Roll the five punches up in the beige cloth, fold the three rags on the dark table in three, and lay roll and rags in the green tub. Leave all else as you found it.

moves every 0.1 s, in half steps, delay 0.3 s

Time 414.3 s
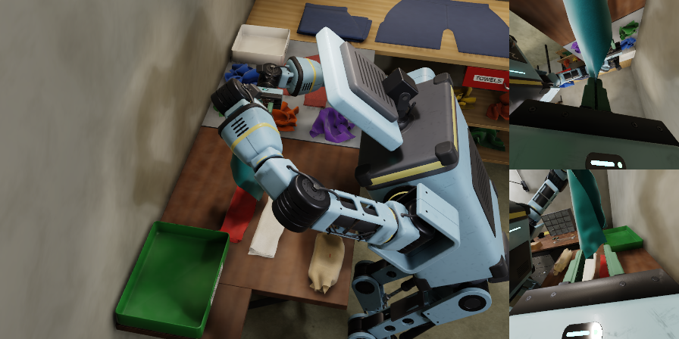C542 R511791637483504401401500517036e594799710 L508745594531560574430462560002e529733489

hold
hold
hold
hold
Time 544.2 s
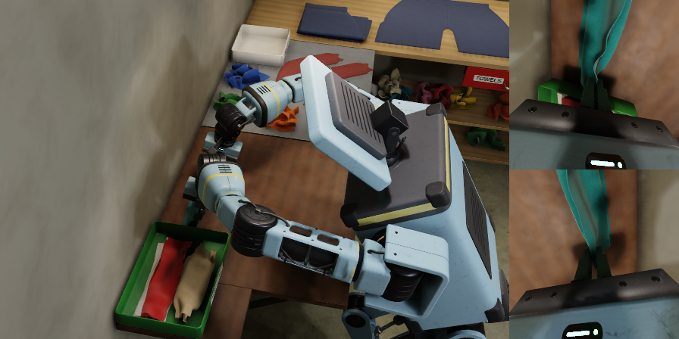C542 R477834624477597500405478520010e556774663 L467833577479597509596522480003e505766500

R497472502 L497472502500500504500
R497480502502500503500 L498480501
R497490499 L498490501501500502500
hold
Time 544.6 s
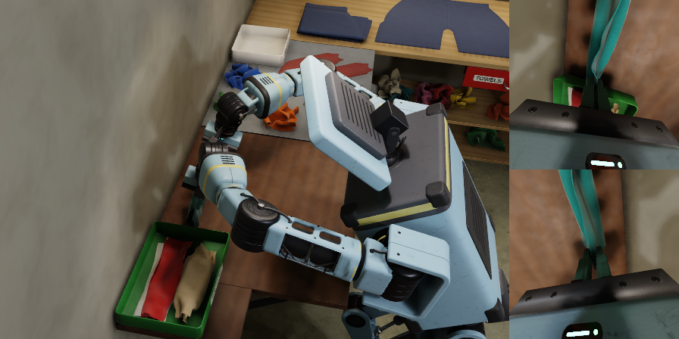C542 R476824625474596501405474520010e557770664 L466823577475596510595526480003e506760499

R500500500 L500502500
L500500500
hold
hold
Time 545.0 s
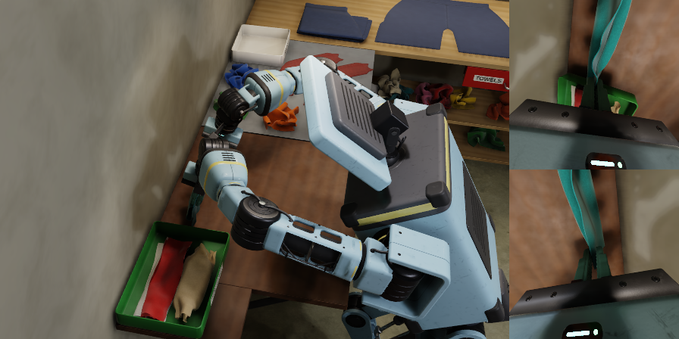C542 R476821625472596502406472520010e557769664 L466820577474596510594527481003e506759499

hold
hold
hold
hold
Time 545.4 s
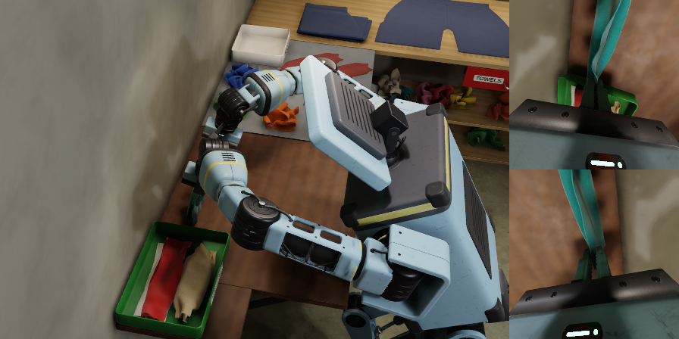C542 R476821625472596501406472520010e557769664 L466820577474596510594527481003e506759499

hold
hold
hold
hold
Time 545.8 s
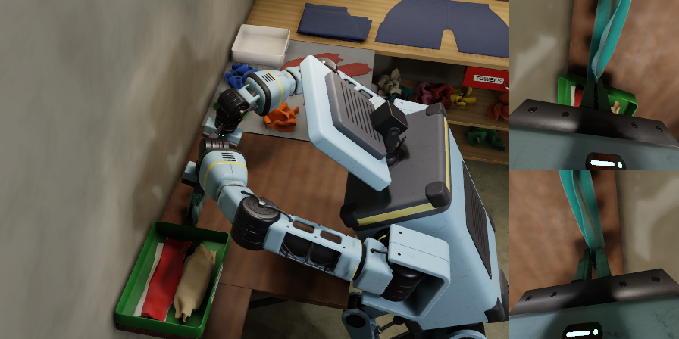C542 R476821625472596501406472520010e557769664 L466820577474596510594527481003e506759499

hold
hold
hold
hold
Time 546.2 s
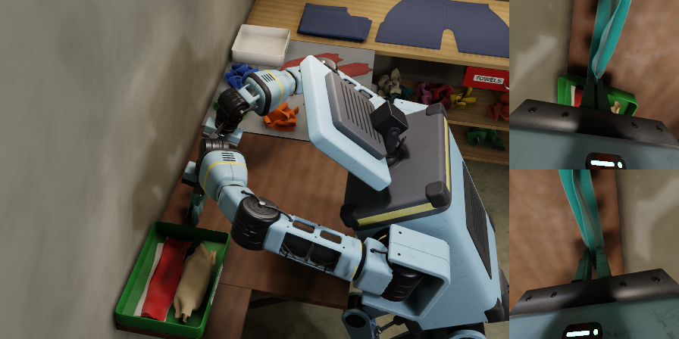C542 R476821625472596501406472520010e557769664 L466820577474596510594527481003e506759499

hold
hold
hold
hold
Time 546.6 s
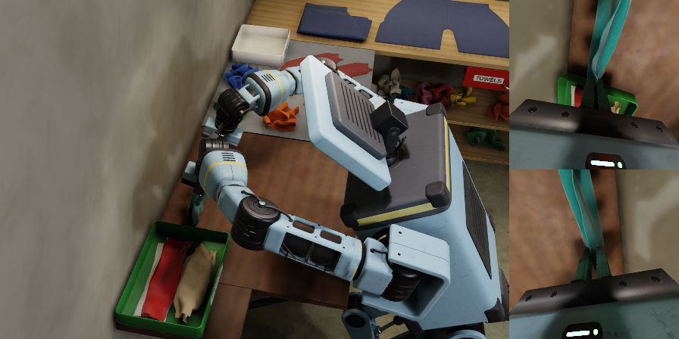C542 R476821625472596501406472520010e557769664 L466820577474596510594527481003e506759499

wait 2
R497484495 L497484495501500502500
R494468485499502503500 L494468485500500504500
R486456469501502506500 L486456469501500506500
R481456456501500506500e476472475 L479456452501500506500
R474462443501500506500 L473462442500500504500
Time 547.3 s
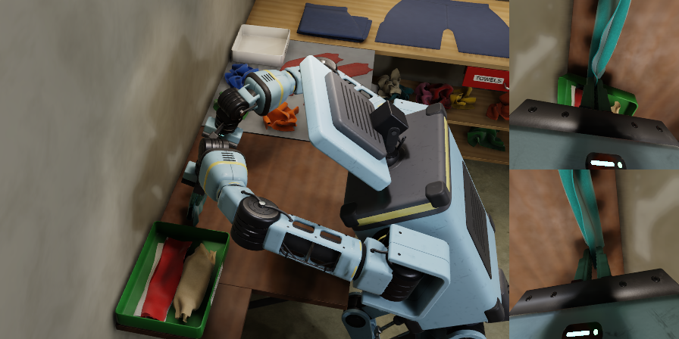C542 R475819624472596501406472520010e556768663 L466818576473596510594528481003e506757497

R471470438 L471470438500500504500
R470480437500500504500 L472480436500500504500
R469482435500500504500 L471482434500498504500
R470486432500500504500 L470486432500498504500
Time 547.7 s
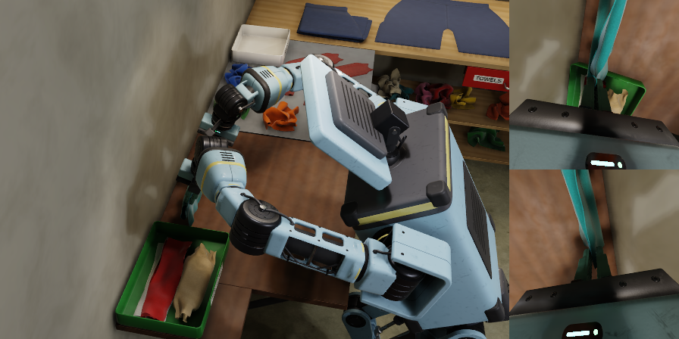C542 R472811616468595502407468520010e552764659 L462810567470595511593532481003e505753489

R470488432500500504500 L470490432
R471492434501500506500 L470494432502500503500e504496444
R470496432 L470496432500500504500
R468498433502500503500e468494438 L470500432500500504500
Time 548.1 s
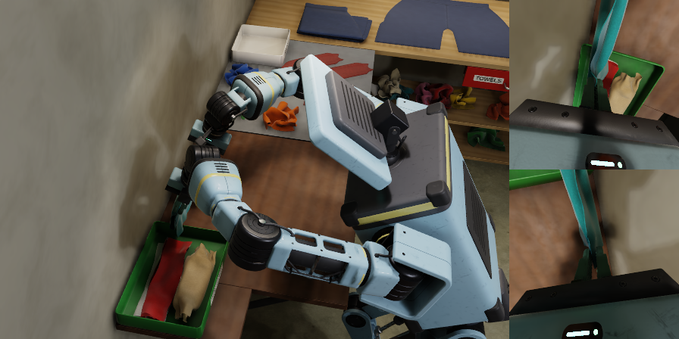C542 R465807601466594503408466520010e544762648 L455806553467594511592535482003e505751476

R468498433500500504500e474490439 L470500432500500504500
R470504432500500504500 L469504430500500504500
R470506432500500504500 L470506432500500504500
R470506432500500504500 L470506432
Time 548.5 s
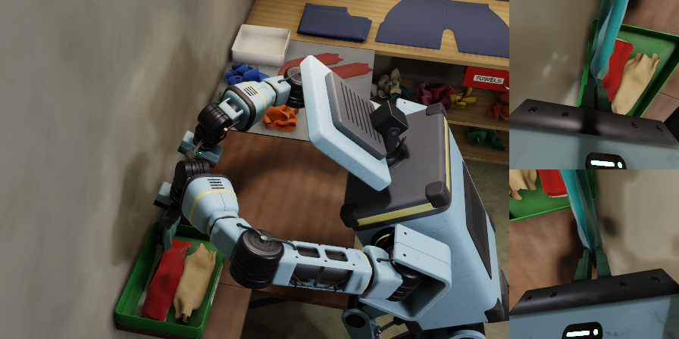C542 R458806585463593504409463520010e535760632 L448805537464592512591538482003e506751461

R471508434500500504500 L470510432500500504500
R469512435501500506500 L470512432501498506500
R469514435501500506500 L472514436
R473516442501500506500 L475516441500500504500
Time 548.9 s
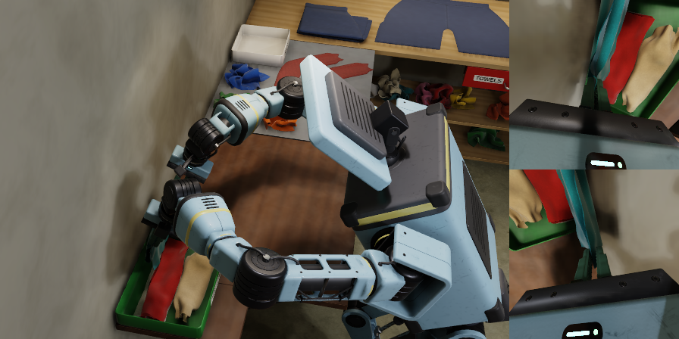C542 R452807572460592504410460520010e531761621 L442806524462592512590540482003e508753454

R477516453 L479518452501500506500
R484514468500500504500 L485516467
R490512478500502504500 L490512478499500503500
R494508490 L493506488499500503500
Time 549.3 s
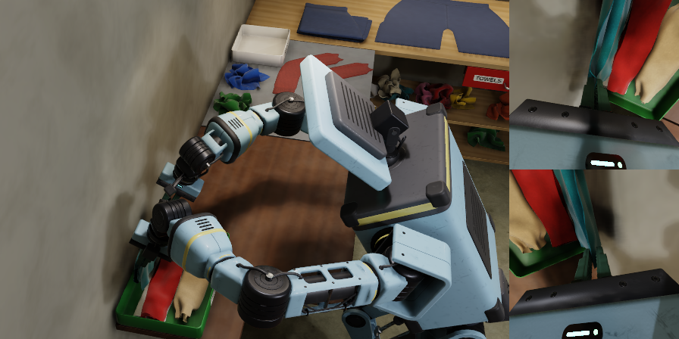C542 R445810558457590504412457520010e529763605 L436809510459590513588543483003e510757445

R500504496
L500500500
hold
hold
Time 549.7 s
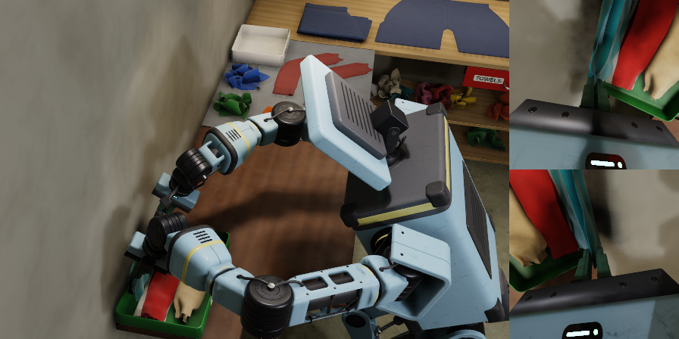C542 R443813553455589505413455520010e528765598 L433812505456589513587546483003e511759441

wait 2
L500500500
hold
R498506501501498502500 L498506501e499498503
R496518500 L496516500501500502500
R494530501502498503500 L494526501502500503500
R493534500 L493534500
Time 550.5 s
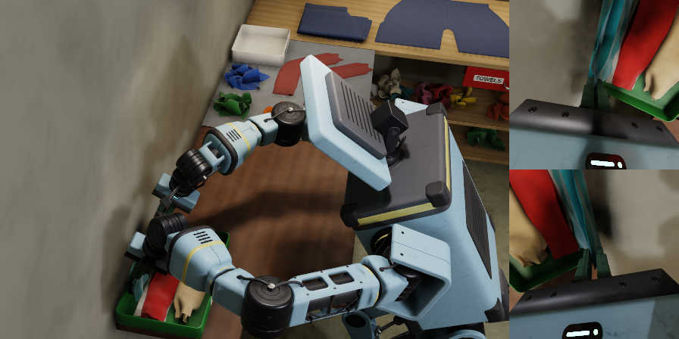C542 R443813553455589505413455520010e528766599 L433812505456589513587546483003e511759442

R496536500 L494538501
R498534501 L497534502
R501528502499500498500 L503528501
R508522498500500496500 L508522498499500498500
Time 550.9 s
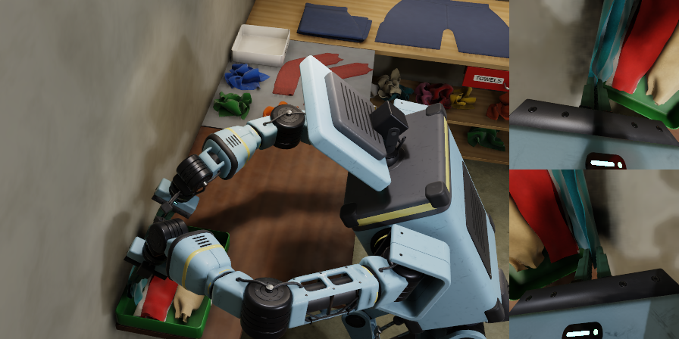C542 R442818553453588505414453518010e528768599 L432817505455588514587547483003e511761442

R516520495499500494500 L516520495497500495500
R525520495499500491500 L525518495497500490500
R532520495497500488500 L531520493497500488500e504496495
R539524491497500483500 L537524492497500483500
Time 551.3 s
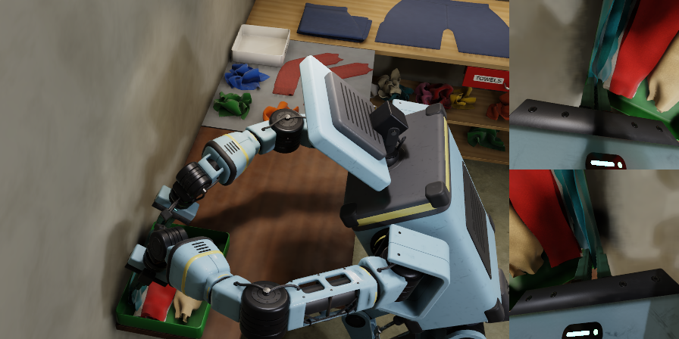C542 R443825553455589505413455518010e528772599 L433824505456589514587546483003e510764442

R541530490496500481500 L541530490496500481500
R535536493496500481500 L537538492496500481500
R529538495496500481500 L529538495497500483500
R521534497497500483500 L521534497497500483500
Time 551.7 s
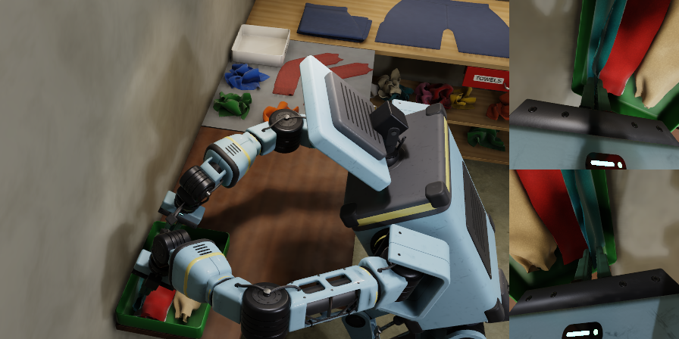C542 R450830552464593503409464519010e528774601 L440829504465593511591536482003e511764440

R514528496497500488500 L512528497496500486500
R504518500498500492500 L505520497497500490500
R502512499 L502512499
R500506500499500498500
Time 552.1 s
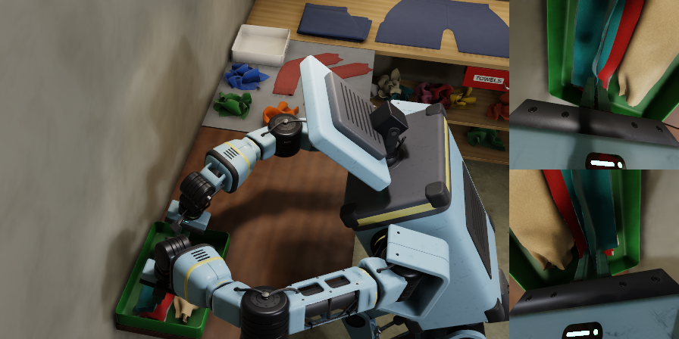C542 R455837551475597501405475520010e528777600 L446836502476597509595526481003e510766441

hold
hold
hold
R500498500500500500510 L500500500499500498510
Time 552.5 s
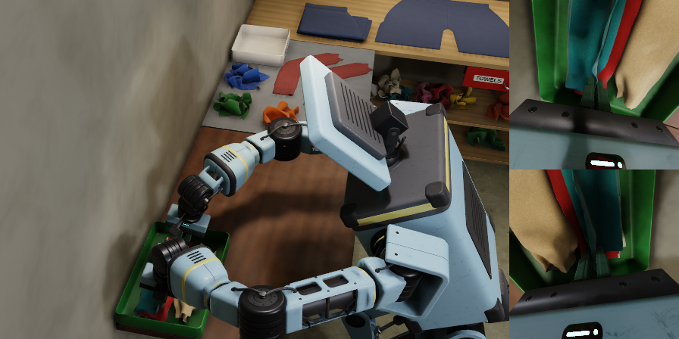C542 R456840550479598500404479520010e528779599 L446838502480598508596521481003e509767442

R500498500500500500516 L500498500500500500519
L503498501
R503498501 L506496499
R504498500
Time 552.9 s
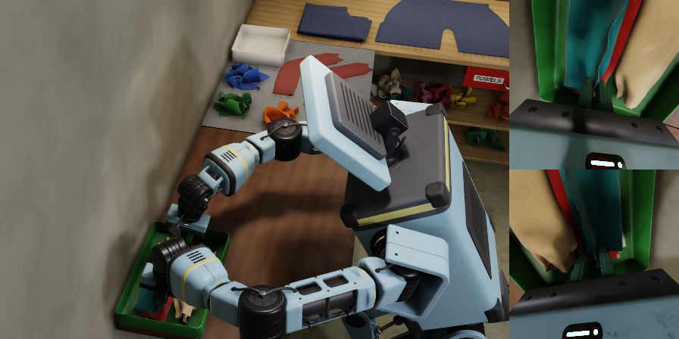C542 R456839550479598500404479520026e528779599 L446838502480598508596521481017e509767443

L502498499
R502500499
hold
hold
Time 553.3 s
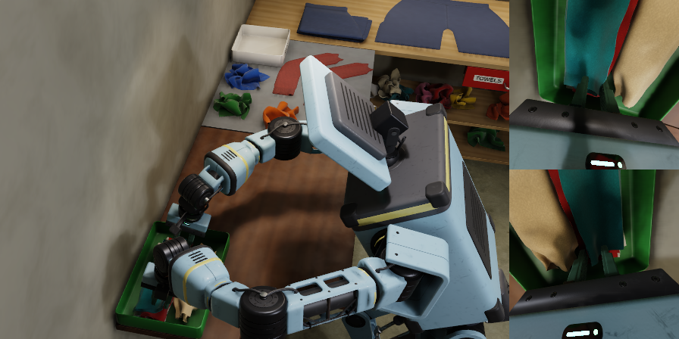C542 R457839550479598500404479520026e528779600 L447838502480598508596521481022e510767442

hold
R502494499 L504494500500500500503
R506486499 L506486499
R512472500 L509472495
R514462504 L511462491
R515450505 L513450490
R515446503 L513446490
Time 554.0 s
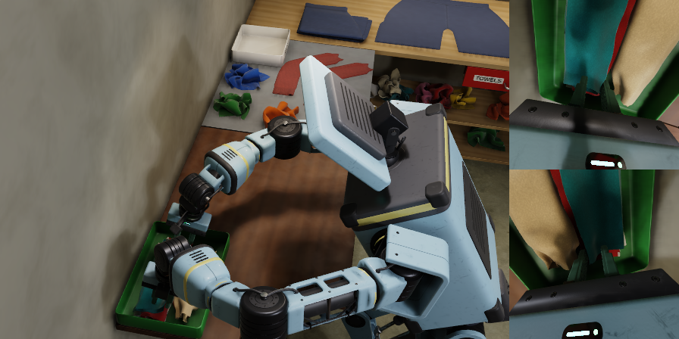C542 R457838550479598500404479520026e528778600 L448836502480598508596521481025e510766441

R514448504 L511448491e512470488
R512458505 L509458492
R507470505 L505470493
R505482504 L502484492501500497500
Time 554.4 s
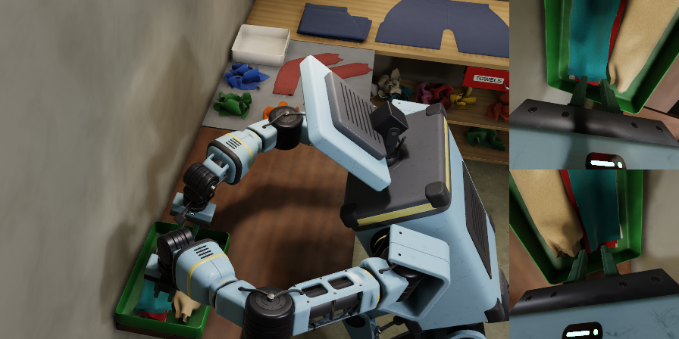C542 R461826551479598500404479520026e528771605 L451825500480598508596522481025e513761437

R500490504 L500492496
L499496498500500500500
hold
hold
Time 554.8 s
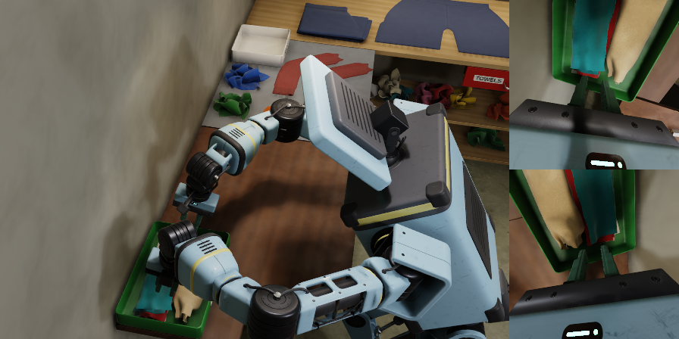C542 R462820552479598500404479520026e528768607 L452819498481598509596521481025e514759436

R492514498502500496490 L502490496499500498508
R484528496502500492481 L509478492498500497524
R477540493 L515468486500500496500
R474544495501500497493 L522462482500500496517
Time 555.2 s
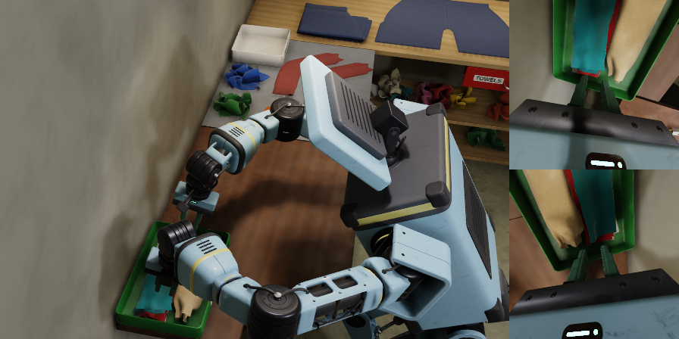C542 R462820552479598500404479520026e528768607 L452819498480598508596521481025e514759436

R478542494 L528460481497500495500
R486538496 L530462480497500495514
R496532498 L533466481499500494500
R502526499 L536468479499500494512
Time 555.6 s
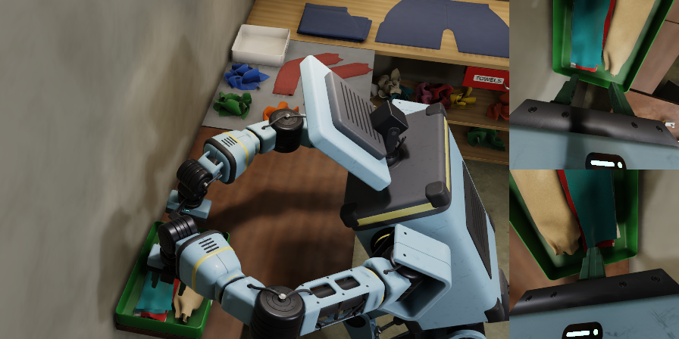C542 R458828551483599501403483520000e528773598 L455813495483598508596518481063e516756433

R506524499 L538470478497500495500
R509522499 L538472478497500495510
R509518499 L539474480
R508514498 L541476479500500496508e524490477
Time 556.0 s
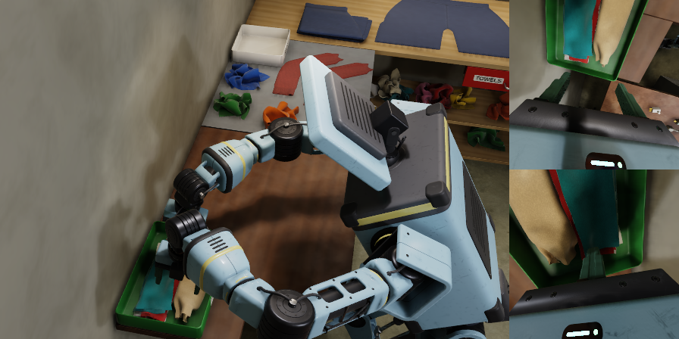C542 R456835551483599501403483520000e528777595 L462805491487599506597514480089e520754429

R508512498 L537478481500500496500
R508510498 L532484484500500496503
R504506500 L523488489
R503504501 L516492491499500498500
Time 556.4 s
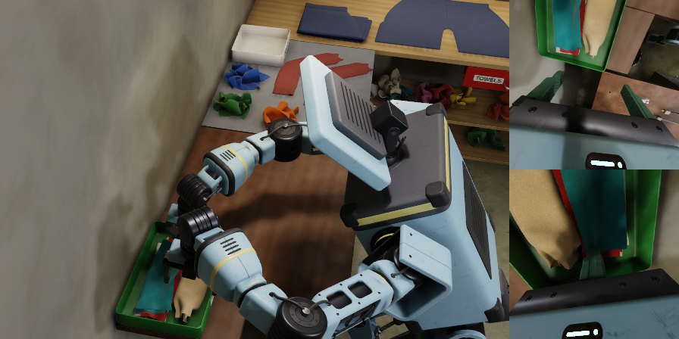C542 R458839550483599501404483520000e528779598 L470799486490599505597511480107e525752423

L509496495
R500500500
L500500500
hold
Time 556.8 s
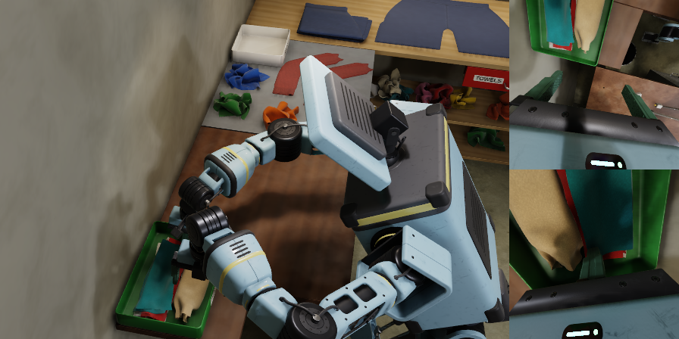C542 R459841550483599501404483520000e528779599 L476796483491600505597509480110e528752420

R500498500
R500484500
R502466499
R504446500499500498500
R508434502501500497510
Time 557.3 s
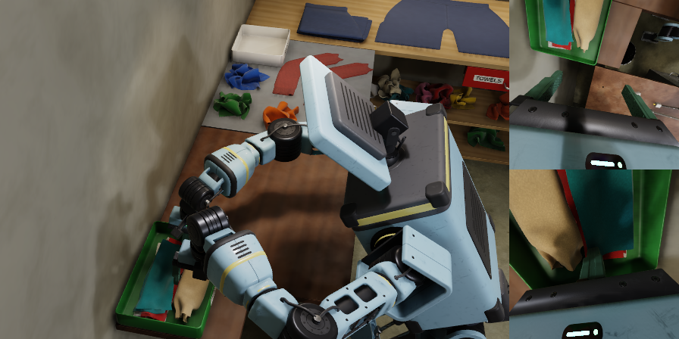C542 R459840550483599501403483520000e528779599 L476796483492600505598509480110e528752420

R512428505501500497506
R516428504500500496526
R524432505
R531434505498500497537
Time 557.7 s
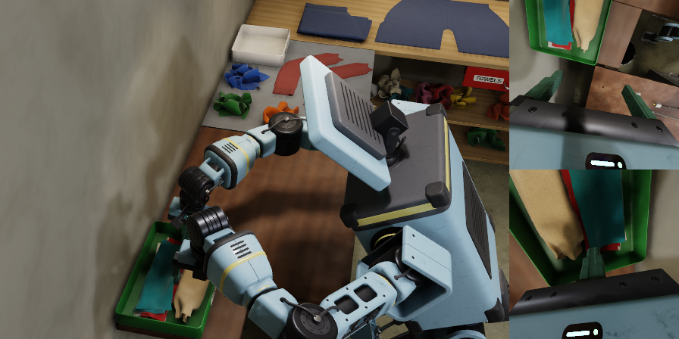C542 R460830550484599501403484520000e528774600 L476796483492600505598509480110e528752420

R537438508498500497500
R544442511500500496531
R551450512500500496500
R554456510500500496528
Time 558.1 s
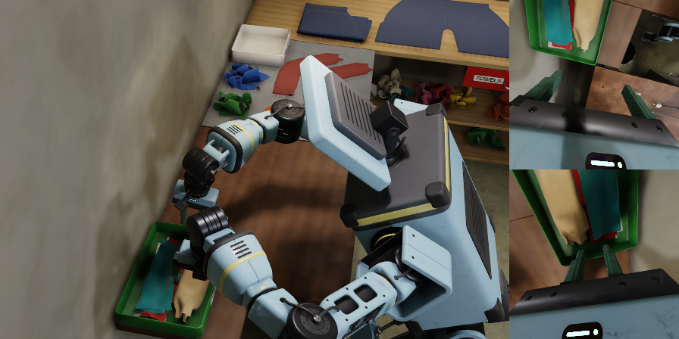C542 R465815551486599500403486520040e528766604 L476796483492600505598509480110e528752420

R560462511
R563464512500500496519
R558472512
R549480508501500497506
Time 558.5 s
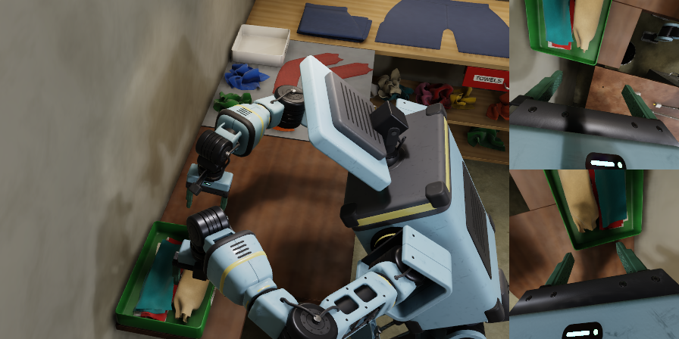C542 R475804554488599500403489520086e530760613 L476796483492600505598509480110e528752420

R538488506499500498500e510488524
R528492504e507488517
R514496504
R504498500501500497500
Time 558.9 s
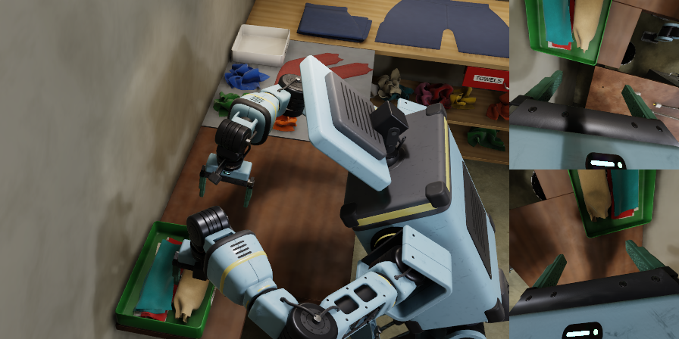C542 R488797556490599500403490520110e532756621 L476796483492600505598509480110e528752420

hold
hold
hold
hold
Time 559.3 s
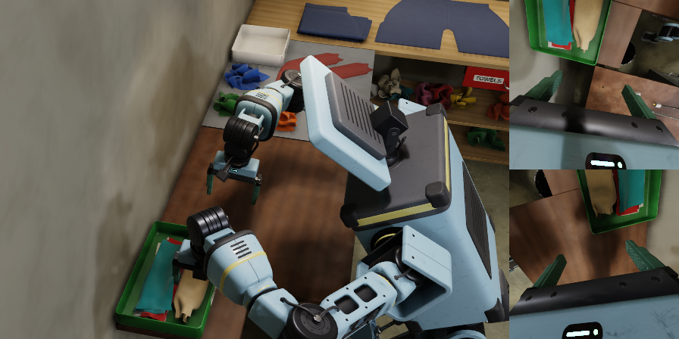C542 R491796557491600500403491520110e533755623 L476796483492600505598509480110e528752420

hold
hold
hold
hold
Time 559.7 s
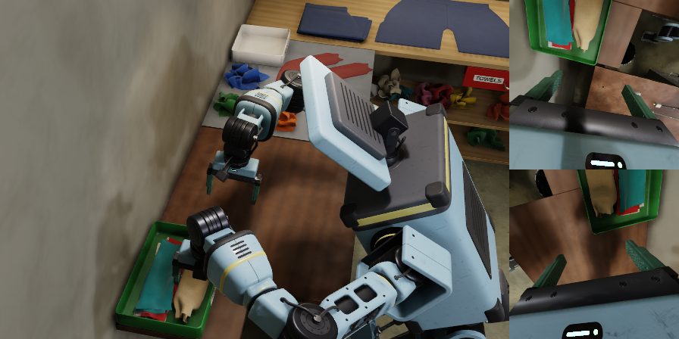C542 R491796557491600500402492520110e533755623 L476796483492600505598509480110e528752420

hold
hold
hold
hold
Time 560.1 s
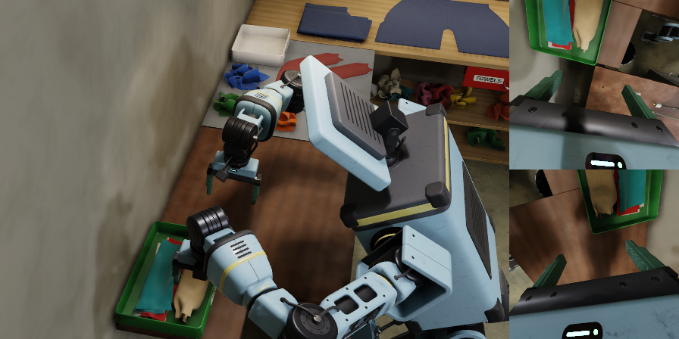C542 R491796557491600500402492520110e533755623 L476796483492600505598509480110e528752420

done
